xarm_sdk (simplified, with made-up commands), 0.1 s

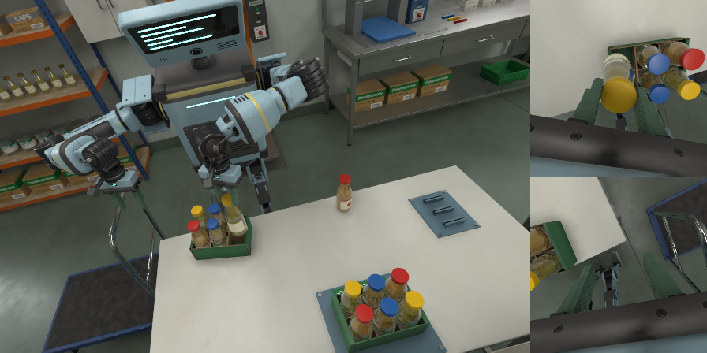R 345 -324 238, 9 -1 -100, -20 -98 -1, 60. L 450 -2 267, 8 -4 -100, -50 -87 -1, 39. Base. Camera 1046 101 878, -73 2 -68, 17 97 -15
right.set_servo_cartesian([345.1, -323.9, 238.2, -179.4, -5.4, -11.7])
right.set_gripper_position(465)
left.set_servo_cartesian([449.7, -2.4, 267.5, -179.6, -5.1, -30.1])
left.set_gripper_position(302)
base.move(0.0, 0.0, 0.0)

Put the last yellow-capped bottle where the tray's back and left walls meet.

right.set_servo_cartesian([345.1, -323.8, 238.3, -179.4, -5.5, -11.7])
left.set_servo_cartesian([447.1, -19.4, 273.9, -179.5, -5.2, -32.0])
left.set_gripper_position(0)
base.move(0.1, 0.2, 0.0)
